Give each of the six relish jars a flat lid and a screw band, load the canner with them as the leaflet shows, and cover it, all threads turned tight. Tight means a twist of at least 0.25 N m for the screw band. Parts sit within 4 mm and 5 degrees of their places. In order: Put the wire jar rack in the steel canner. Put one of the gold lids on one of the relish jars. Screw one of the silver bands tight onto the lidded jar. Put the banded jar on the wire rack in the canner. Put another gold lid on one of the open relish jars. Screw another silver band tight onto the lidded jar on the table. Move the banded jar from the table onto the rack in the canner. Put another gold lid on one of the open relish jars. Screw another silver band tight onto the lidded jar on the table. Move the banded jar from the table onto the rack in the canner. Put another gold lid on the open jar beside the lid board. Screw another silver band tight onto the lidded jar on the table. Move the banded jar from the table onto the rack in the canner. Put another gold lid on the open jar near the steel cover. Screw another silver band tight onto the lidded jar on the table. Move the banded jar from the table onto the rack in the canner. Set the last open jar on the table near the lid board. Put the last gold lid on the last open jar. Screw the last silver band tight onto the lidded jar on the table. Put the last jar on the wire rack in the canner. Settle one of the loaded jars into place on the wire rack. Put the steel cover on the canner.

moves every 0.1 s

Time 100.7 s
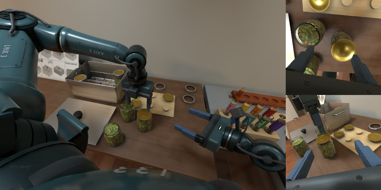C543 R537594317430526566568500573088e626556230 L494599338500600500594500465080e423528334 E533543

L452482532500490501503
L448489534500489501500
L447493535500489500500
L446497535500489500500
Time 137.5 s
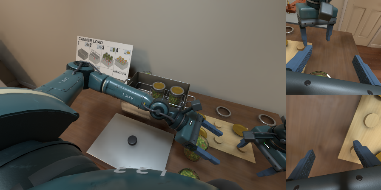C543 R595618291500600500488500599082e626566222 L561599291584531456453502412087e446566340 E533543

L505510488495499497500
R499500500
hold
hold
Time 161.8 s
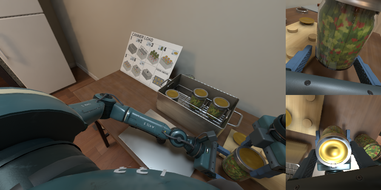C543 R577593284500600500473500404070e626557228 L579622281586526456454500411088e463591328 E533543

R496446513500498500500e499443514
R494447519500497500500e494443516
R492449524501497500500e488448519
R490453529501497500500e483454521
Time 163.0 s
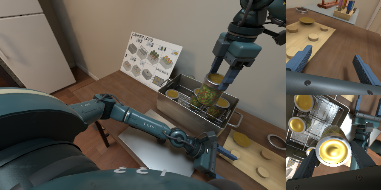C543 R560564333500600499496499400070e596522265 L579622281586526456454500411088e463591327 E533543

R487526542501494500500
R489528535501496500500
R493522524501497499500
R496514514
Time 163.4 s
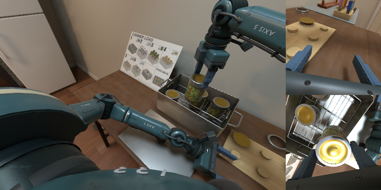C543 R555574346500600500502500400070e581528275 L579622281586526456454500411088e463591327 E533543

R499507506
hold
hold
hold
R502503499
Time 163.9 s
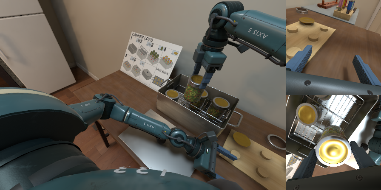C543 R555575347500600500502500400070e579529276 L579622281586526456454500411088e463591327 E533543

R504510498
R506520498
R507529498
R505536499
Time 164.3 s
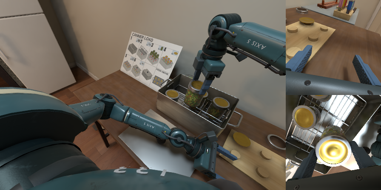C543 R558584346500600500502500400070e583534275 L579622281586526456454500411088e463591328 E533543

R502538499
R500539500
R500538500
R499531500
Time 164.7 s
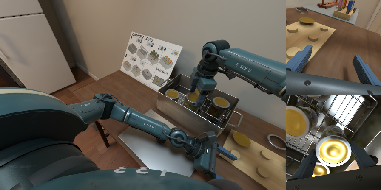C543 R558601346500600500502500400070e584543275 L579622281586526456454500411088e463591327 E533543

R500523499
R500513499
R500506500
R500502500
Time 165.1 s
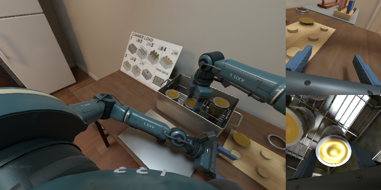C543 R558608346500600500502500400070e584546275 L579622281586526456454500411088e463591328 E533543

hold
hold
R500498500
R500496500
R498496500
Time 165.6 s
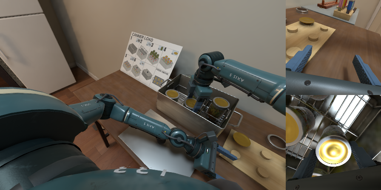C543 R558608346500600500502500400070e584546275 L579622281586526456454500411088e463591327 E533543

R496497500
R497500500
R499501500
hold
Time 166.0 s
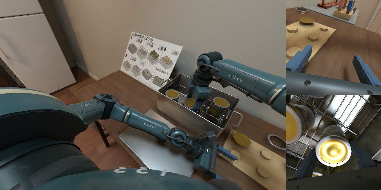C543 R557608346500600500502500400070e583546276 L579622281586526456454500411088e463591327 E533543

R500500500
hold
hold
R500501500500500501510
hold
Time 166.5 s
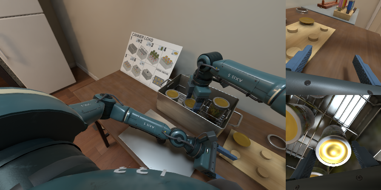C543 R557609346500600500502500400080e583547276 L579622281586526456454500411088e463591328 E533543

hold
hold
R500496500 L497498502
R500490500 L493494504
R504479498500497500500 L485486509
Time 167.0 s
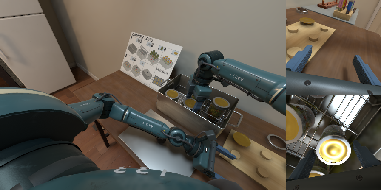C543 R557607346500600500502500400080e583546276 L578620282586526456454500411088e461590328 E533543

R509468494501491500500 L475477514
R520466489502481500500 L468469517501501500500
R533476482503468499500 L465463517
R541487478503460499500 L460467516500503501500
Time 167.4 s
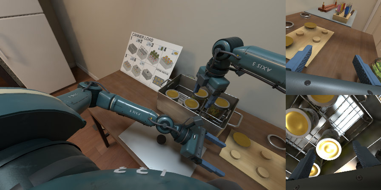C543 R566595342500600503530503405080e594539270 L565608289585527456454501411088e448579334 E533543

R543495477504458499500 L452478514500508502500
R543499477504458499500 L444489511500512501500
R543500476504458498500 L441496508500514500500
R543500476504458497500 L443500507500515499500
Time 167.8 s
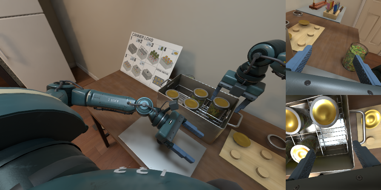C543 R584593332499600508580505441080e610539257 L542602293578529444441500419088e426578328 E533543

R543500477504458496500 L447500506499514499500
R541500478504460496500 L457500505499512499500
R537500480503464497500 L471500504499508499500
R530500484502471497500 L484500503499505499500
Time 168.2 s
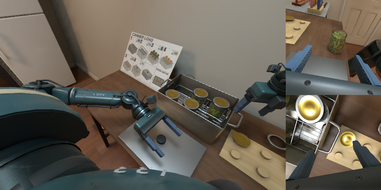C543 R602593323498599512600502495080e621540243 L524602295568528432429501430088e414573324 E533543

R520501490502480498500 L494501501
R510500495501489498500
R504500498500496499500
L499500500
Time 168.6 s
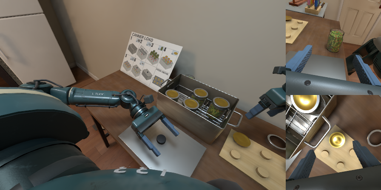C543 R608593320498599513599500515080e623541239 L523602296567527430428501431088e413573323 E533543

hold
hold
B499498502
B498492507
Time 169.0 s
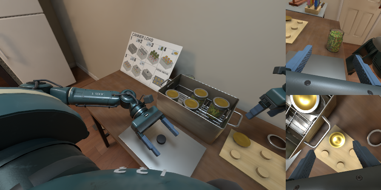C543 R608593320498599513599500515080e623541239 L522602296567527430428501431088e413573323 E533543

B496484515
R501500499 B494476522
B492471526
B492470528
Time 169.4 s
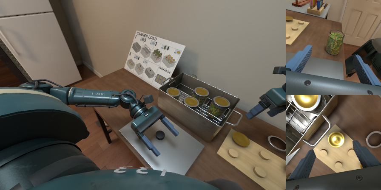C543 R608593320498599513599500515080e623541239 L522602296567527430428501431088e413573323 E533543

B492471528
B493474525
B495479519
B497487512
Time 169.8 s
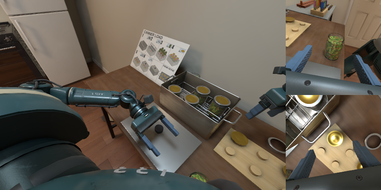C543 R608593320498599513599500515080e623541239 L522602296567527430428501431088e413573323 E533543

L500500501
hold
B500500501
B499498502
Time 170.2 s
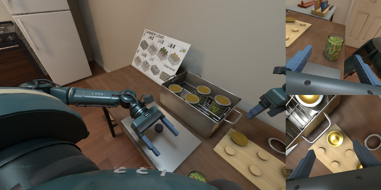C543 R608593320498599513599500515080e623541238 L522602296567527430428501431088e413573323 E533543

B499496503
B499495504
B499495505
B498494506
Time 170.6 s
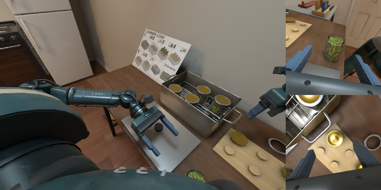C543 R608593320498599513599500515080e623541239 L522602296567527430428501431088e413573323 E533543

B498493506
B498493507
B498492507
B497492508
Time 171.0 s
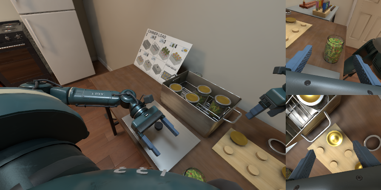C543 R608593320498599513599500515080e623541239 L522602296567527430428501431088e413573323 E533543

B497491508
B497491509
B498490509
B498490510
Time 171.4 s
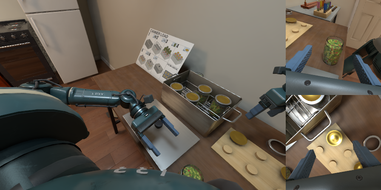C543 R608593320498599513599500515080e623541239 L522602296567527430428501431088e413573323 E533543

B497489510
B497489510
B497490510
B497490510
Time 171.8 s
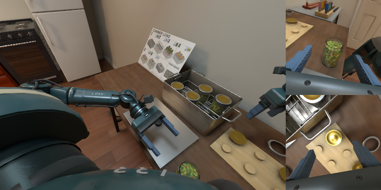C543 R608593320498599513599500515080e623541239 L522602296567527430428501431088e413573323 E533543

B497490509
B497490509
B497490509
B497490509
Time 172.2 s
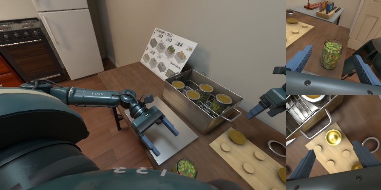C543 R608593320498599513599500515080e623541239 L522602296567527430428501431088e413573323 E533543

B498491509
B498491509
B498492508
B498492507
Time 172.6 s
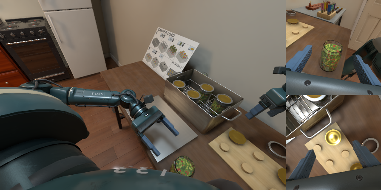C543 R608593320498599513599500515080e623541239 L522602296567527430428501431088e413573323 E533543

B498493506
B498494506
B498495505
B499496504
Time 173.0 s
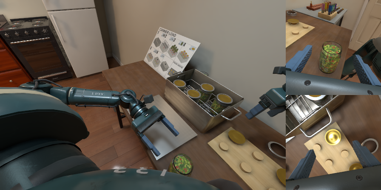C543 R608593320498599513599500515080e623541239 L522602296567527430428501431088e413573323 E533543

B499496503
B499497503
hold
hold
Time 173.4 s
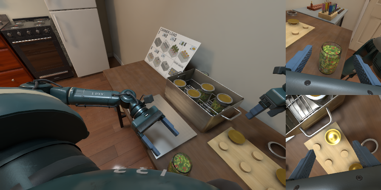C543 R608593320498599513599500515080e623541239 L522602296567527430428501431088e413573323 E533543

hold
hold
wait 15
R500501500
R500506500
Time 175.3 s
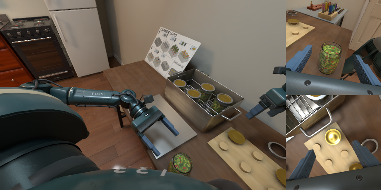C543 R608593320498599513599500515080e623541239 L522602296567527430428501431088e413573323 E533543

R499514500
R498527500
R498538501500499500500
R498543501
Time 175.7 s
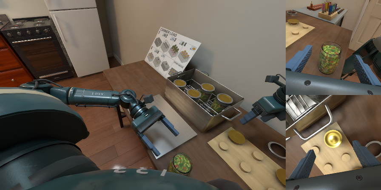C543 R607604320498599512599500515080e623546239 L522602296567527430428501431088e413573323 E533543

R498542501501499500500
R498531500
R499519500
R500508501500500500500
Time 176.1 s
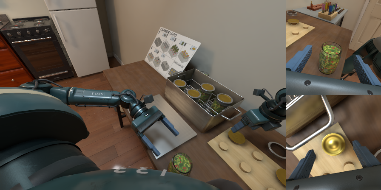C543 R606618320498599513599500516080e622552240 L522602296567527430428501431088e413573323 E533543

R500503500
hold
hold
R500507498
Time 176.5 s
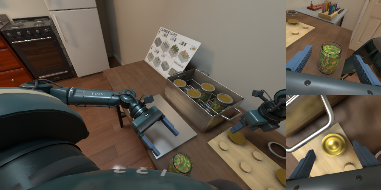C543 R606618320498599513599500517080e622553240 L522602296567527430428501431088e413573323 E533543

R500515496
R500522496
R500524497
R500521498
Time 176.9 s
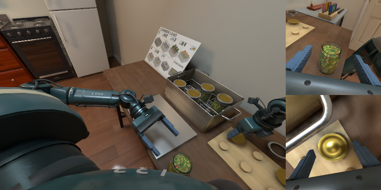C543 R606628319498599513599500517080e621556239 L522602296567527430428501431088e413573323 E533543

R500513499
hold
hold
R500500501500500500470
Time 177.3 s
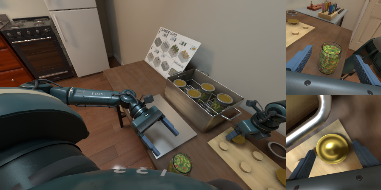C543 R606630318498599513599500517079e621558239 L522602296567527430428501431088e413573323 E533543

hold
hold
hold
hold
hold
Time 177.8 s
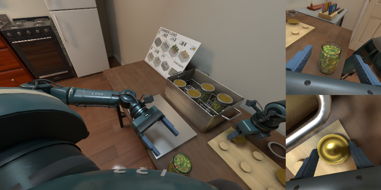C543 R606630319498599513599500517064e621558239 L522602296567527430428501431088e413573323 E533543

R499493499500499500500
R496485498500497500500
R483477491499489499500
R468475484499479499500
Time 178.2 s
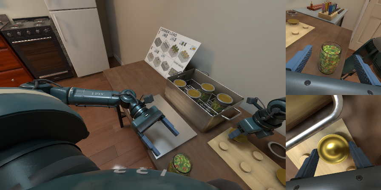C543 R603624317497599512597500524063e622555238 L522602296567527430428501431088e413573323 E533543

R456475477498470499500
R450477473498464499500e502486499
R447479472498462499500e500486503
R446479472498462500500
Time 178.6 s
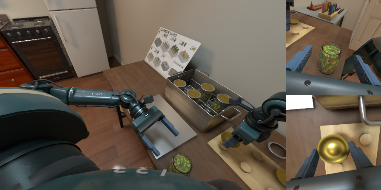C543 R583614306495600508574499567063e623550237 L522602296567527430428501431088e413573323 E533543

R445479472498462501500
R445478472499462501500
R446479471500462501500
R447479472500463502500
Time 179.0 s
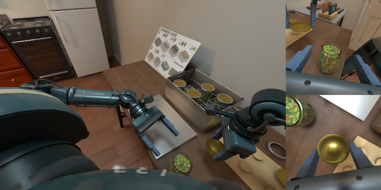C543 R560605294491600503527500596063e621546242 L522602296567527430428501431088e413573323 E533543

R450480474500465503500
R456483477500469503500e486491522
R467487483500477502500
R480492490500486501500
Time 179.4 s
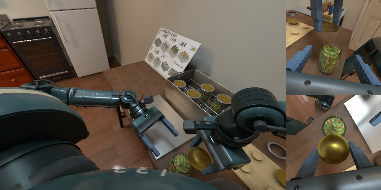C543 R542599284488599498483500599063e616543251 L522603296567527430428501431088e413573323 E533543

R491497495500494501500
hold
hold
hold
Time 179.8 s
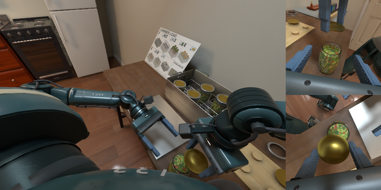C543 R539598283488599498477500597063e615543252 L522603296567527430428501431088e413573323 E533543

R497504502
R493509504
R489517506
R487523508
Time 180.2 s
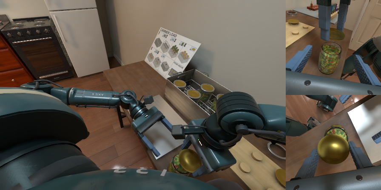C543 R536603285488599497478500597063e612545254 L522603296567527430428501431088e413573323 E533543

R490522506
R495518503
R498511500
R499506500
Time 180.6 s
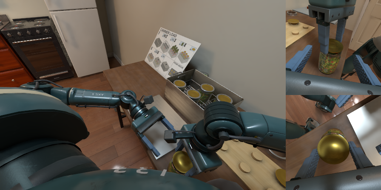C543 R534610286488599498478500597063e610550257 L522603296567527430428501431088e413573323 E533543

R500503500
R500501500500500500517
hold
hold
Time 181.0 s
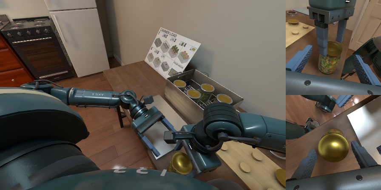C543 R534610286488599498478500597078e610550257 L522603296567527430428501431088e413573323 E533543

hold
hold
hold
R501492500
R505485499
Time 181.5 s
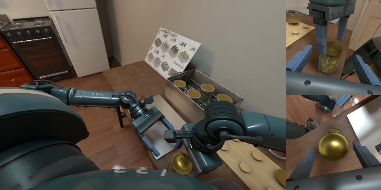C543 R534608286487599498478499597080e610550257 L522603296567527430428501431088e413573323 E533543

R522485497
R541490494500499499500
R555498492500499499500
R561505491500499498503
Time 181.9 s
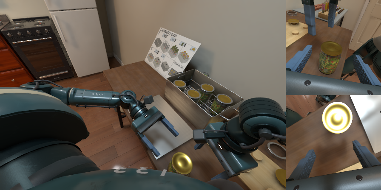C543 R553605283489599498477500597081e619547245 L522603296567527430428501431088e413573323 E533543

R563509491500499498500
R564509491501499498500
R564508491501499498500
R564508491e510498455
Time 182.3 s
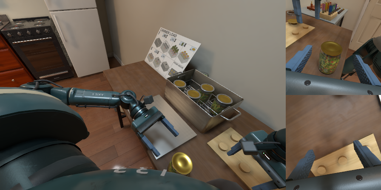C543 R580609280491600498475499597083e629548222 L522603296567527430428501431088e413573323 E533543

R564509492500499498500e507497459
R564508492501499497503e504498463
R564508491
R564509491501499498500
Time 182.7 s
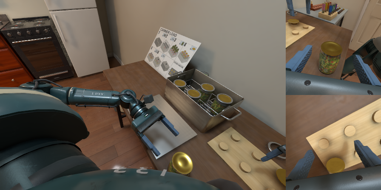C543 R608612276493600499474500597086e631546206 L522602296567527430428501431088e413573323 E533543

R564509492501499498500
R565508492501499497500
R565508491
R565508491500499498503
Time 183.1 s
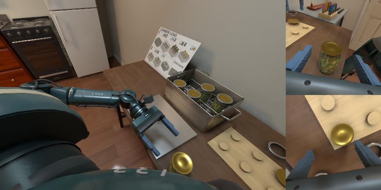C543 R636615272496600499473500596086e631547199 L522602296567527430428501431088e413573323 E533543

R564508492501499497500
R563509492501499497500e501499508
R560508493e500500513
R554506494500499497500
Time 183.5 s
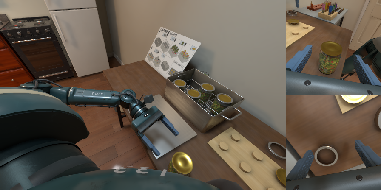C543 R663619269498600500472500596089e631548202 L522602296567527430428501431088e413573323 E533543

R539505496
R525503498
R511501500501500499500
R503501501
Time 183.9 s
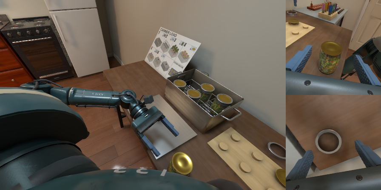C543 R672620268500600500471500596089e631550206 L522602296567527430428501431088e413573323 E533543

hold
hold
hold
hold
R500504498 L502505498
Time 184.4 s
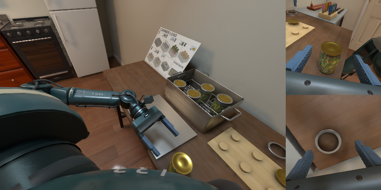C543 R672620268500600500471500596089e631550206 L522602296567527430428501431088e413573323 E533543

R501510496 L505510495
R502519493 L510519489500499500500
R503524493 L514526485
R502524495 L517529483500499501500
